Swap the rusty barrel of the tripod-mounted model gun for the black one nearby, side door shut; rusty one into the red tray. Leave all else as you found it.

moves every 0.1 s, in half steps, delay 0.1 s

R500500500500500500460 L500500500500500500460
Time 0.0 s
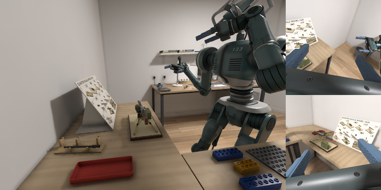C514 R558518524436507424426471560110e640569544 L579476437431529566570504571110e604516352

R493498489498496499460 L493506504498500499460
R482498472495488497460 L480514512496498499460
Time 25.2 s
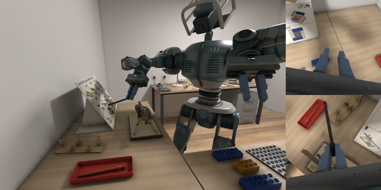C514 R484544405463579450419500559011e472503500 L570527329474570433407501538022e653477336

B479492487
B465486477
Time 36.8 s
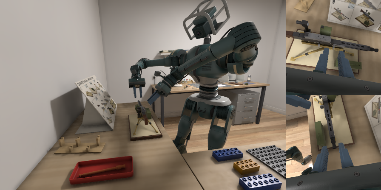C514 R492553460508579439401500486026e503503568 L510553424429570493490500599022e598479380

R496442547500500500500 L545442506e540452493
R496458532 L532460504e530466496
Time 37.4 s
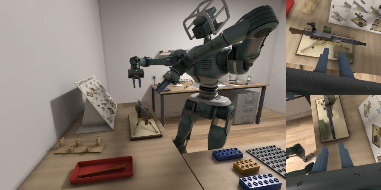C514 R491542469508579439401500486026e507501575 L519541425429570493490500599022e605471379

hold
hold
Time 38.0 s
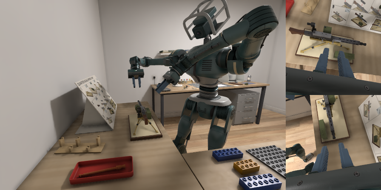C514 R491542469508579439401500486026e507501575 L518541425429570493490500599022e604471379

hold
hold
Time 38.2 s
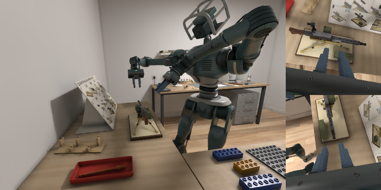C514 R491542469508579439401500486026e507501575 L518541425429570493490500599022e604471379

done
